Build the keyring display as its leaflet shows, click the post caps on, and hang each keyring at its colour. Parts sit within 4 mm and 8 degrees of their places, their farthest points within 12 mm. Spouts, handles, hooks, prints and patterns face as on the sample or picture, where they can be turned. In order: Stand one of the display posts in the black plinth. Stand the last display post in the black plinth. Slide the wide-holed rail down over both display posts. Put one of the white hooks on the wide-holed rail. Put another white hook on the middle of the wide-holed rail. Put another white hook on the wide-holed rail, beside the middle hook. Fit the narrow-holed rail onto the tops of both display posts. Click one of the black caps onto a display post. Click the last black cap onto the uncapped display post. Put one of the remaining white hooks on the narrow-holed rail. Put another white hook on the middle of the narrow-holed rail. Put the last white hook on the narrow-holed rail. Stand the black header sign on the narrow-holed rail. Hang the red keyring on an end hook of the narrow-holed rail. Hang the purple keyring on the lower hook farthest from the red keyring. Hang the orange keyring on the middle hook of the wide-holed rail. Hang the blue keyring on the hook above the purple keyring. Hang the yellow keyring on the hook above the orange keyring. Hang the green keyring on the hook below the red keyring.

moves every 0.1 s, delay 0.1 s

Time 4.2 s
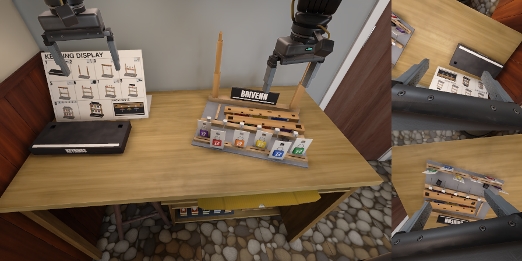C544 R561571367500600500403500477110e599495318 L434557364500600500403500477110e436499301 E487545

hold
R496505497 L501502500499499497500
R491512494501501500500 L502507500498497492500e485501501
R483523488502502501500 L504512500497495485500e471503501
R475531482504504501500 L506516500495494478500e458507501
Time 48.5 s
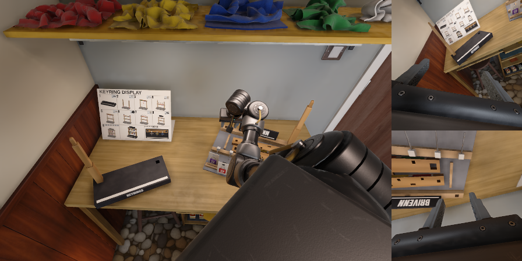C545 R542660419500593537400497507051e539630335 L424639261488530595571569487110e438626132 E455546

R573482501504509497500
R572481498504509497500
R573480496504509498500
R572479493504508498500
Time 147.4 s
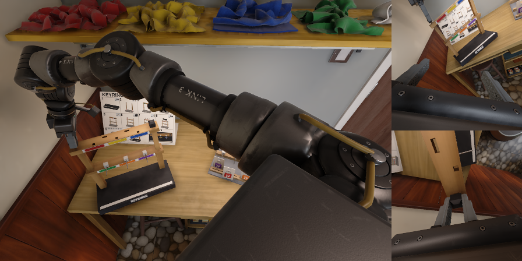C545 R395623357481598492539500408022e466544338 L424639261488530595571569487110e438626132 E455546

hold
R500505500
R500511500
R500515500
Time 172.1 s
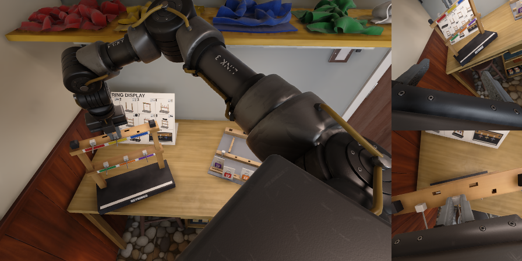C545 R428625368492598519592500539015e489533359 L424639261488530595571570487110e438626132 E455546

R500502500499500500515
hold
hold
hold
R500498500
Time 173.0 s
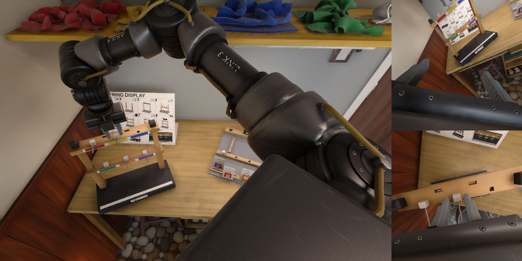C545 R428620366492598518592500540030e490530358 L424639261488530595571569487110e438626132 E455546

R531476502500503501500
R547484508500505502500
R562493514500508503500e560491525
R569499516501509504500e567495524
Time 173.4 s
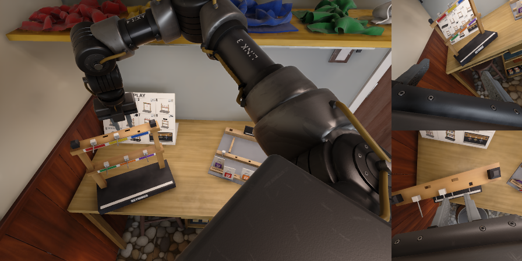C545 R441612368491598519594502535030e501524363 L424639261488530595571569487110e438626132 E455546

R572505516501510505500
R571508515500510505503
R570511515500511506500
R569513516500512506500
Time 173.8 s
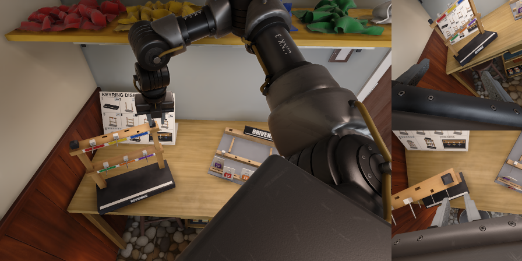C545 R468614374487597522597508522033e528524372 L424639261488530595571569487110e438626132 E455546

R570517515500513505500e577521502
R570520514499513503500e574522496
R569525512499513502500e569524491
R567530511498513501500
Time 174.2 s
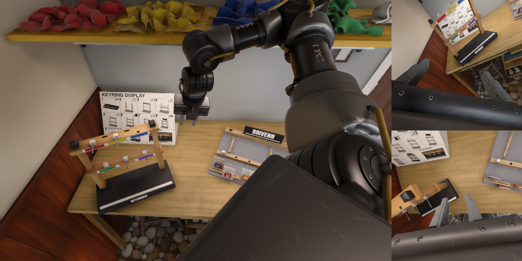C545 R495621380484596524599515506033e558532373 L424639261488530595571570487110e438626132 E455546

R563536509498513499500
R560543509498512497500
R553551510498512496500e532533489
R545557513498511495500e518531493 Le500500500
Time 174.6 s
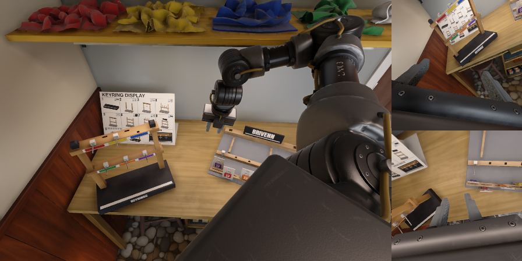C545 R519635384490597523598513489033e580544369 L424639261488530595571570487110e438626132 E455546

R534562517498511494500
R524564522498510494500
R516565527498510494500e473528511
R510565530499509495500e466530512
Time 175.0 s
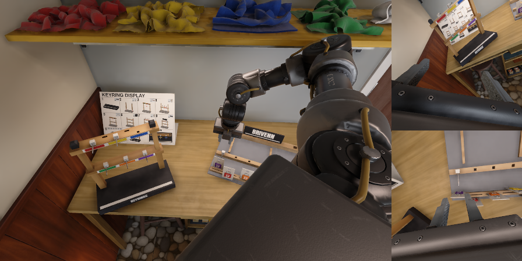C545 R531659391500598521597505475033e582554368 L424639261488530595571570487110e438626132 E455546

R506562529499508496500
R502555526500506498500
R500543519500504499500
R499530512
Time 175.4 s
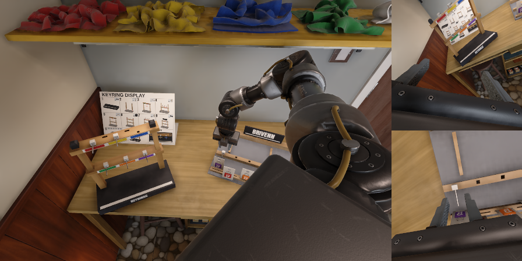C545 R534682402507598519594500465033e568566372 L424639261488530595571569487110e438626132 E455546

R498516505501501500500
hold
hold
hold
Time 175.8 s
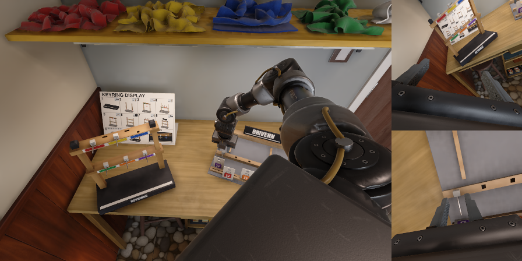C545 R534688404508598519593500464033e563572372 L424639261488530595571569487110e438626132 E455546

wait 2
R501505502
R501511503
R501515503
R501516502
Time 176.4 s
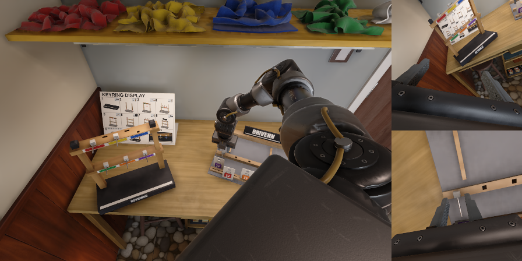C545 R534690405508598520593500464033e562573372 L424639261488530595571570487110e438626132 E455546

R501515502
R501513502
R501508502
hold
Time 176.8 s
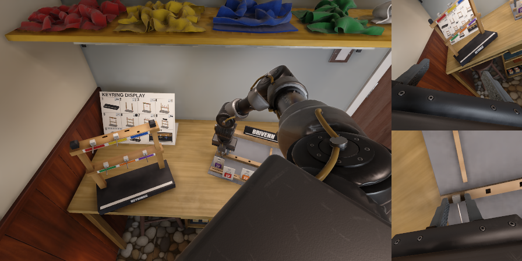C545 R535696405508598520593500464033e560577372 L424639261488530595571569487110e438626132 E455546

hold
R500500499499500500467
hold
R500500500
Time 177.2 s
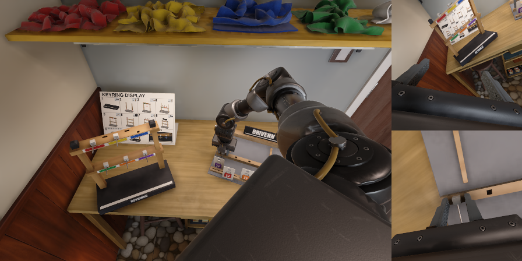C545 R535697406508598519593500464026e559578372 L424639261488530595571569487110e438626132 E455546

hold
hold
hold
R500489500
R500477500
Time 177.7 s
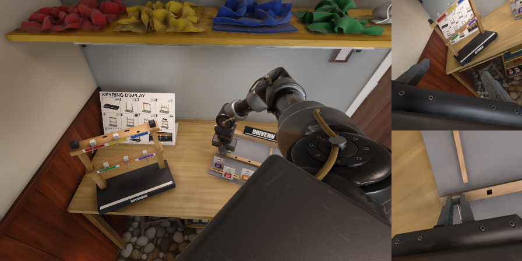C545 R535697406508598519593500464015e559578372 L424639261488530595571569487110e438626132 E455546

R500463497
R500455493e520470502
R498447487500497500500e525464500
R497443482500495500500
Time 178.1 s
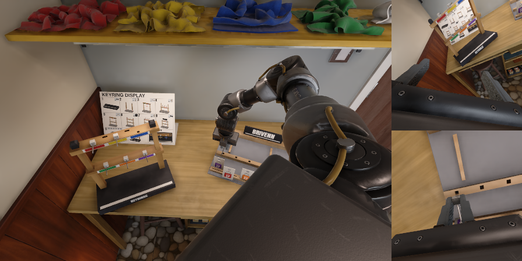C545 R535682404507598519593500464015e565570372 L424639261488530595571570487110e438626132 E455546

R494442477500492499500
R491442476500490499500
R485443477500487499500
R481444478500486499500
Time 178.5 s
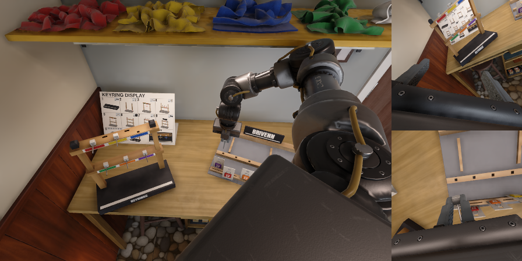C545 R532660396506598521597500475015e576557371 L424639261488530595571570487110e438626132 E455546

R474445480500485499500
R469447483500485499500e489478504
R463450486500485499500e480474507
R458452488499484499500e471469509 Le500501500
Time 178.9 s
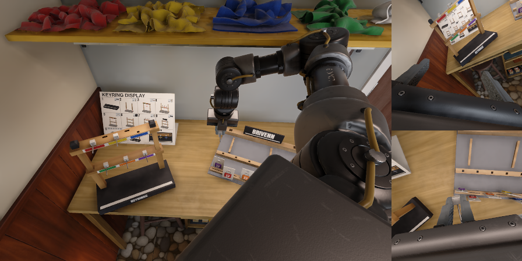C545 R522639388502598522600499494015e577550370 L424639261488530595571570487110e438626132 E455546

R455456490499485499500e465464508
R451457492499485500500e460460506
R449461493500485500500e457463504
R447465494500486500500e454463501
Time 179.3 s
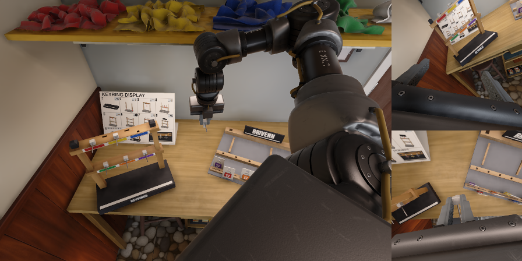C545 R505622385498598521599499514015e565536373 L424638261488530595571570487110e438626132 E455546

R445470494499487500500e453470500
R442474494499488500500e451475498
R440480492499489501500e450483497
R438485492500491501500e446486495
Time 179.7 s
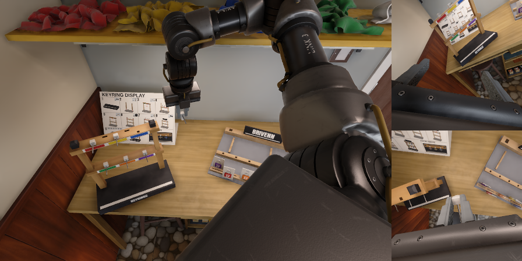C545 R484611382495598520595499531015e547525373 L424639261488530595571570487110e438626132 E455546

R438492490500493501500
R438499489500495501500
R440508489
R445516489
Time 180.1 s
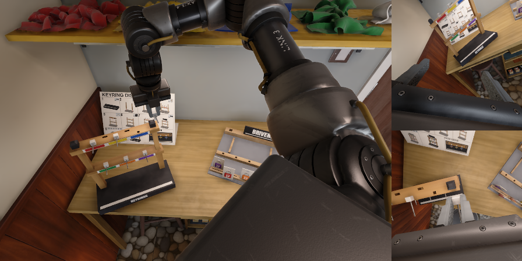C545 R460609378492598519592500539015e525521370 L424639261488530595571570487110e438626132 E455546

R459521492
R476523495
R491519498
R499513500
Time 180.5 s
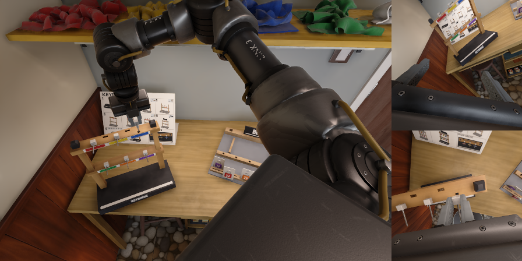C545 R446617375492598519592500540015e509526367 L424639261488530595571569487110e439626132 E455546

R501507501
hold
hold
hold
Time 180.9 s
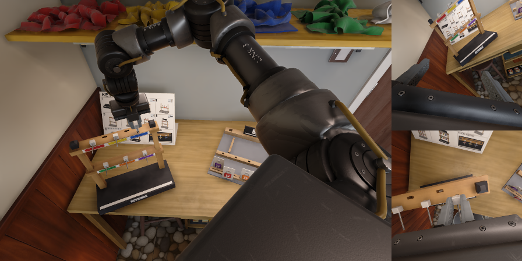C545 R445619375492598519592500539015e507529367 L424639261488530595571570487110e438626132 E455546

hold
R501500499
R501503499
R500505499
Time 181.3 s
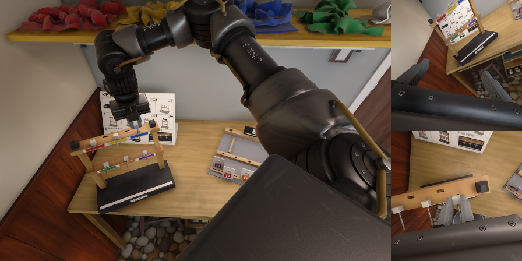C545 R446619375492598519592500540015e507529367 L424639261488530595571569487110e438626132 E455546

R500507500
R499507500
R500507500
R500506499
